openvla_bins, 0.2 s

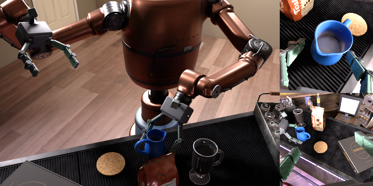R -257 -74 803, 58 78 -23, -62 24 -74, 134. L 58 193 907, -48 88 1, -72 -40 56, 108. Camera 737, -1 -81 -59

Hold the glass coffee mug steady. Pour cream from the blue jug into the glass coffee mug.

148 151 132 135 110 114 247 138 109 128 128 128 128 211
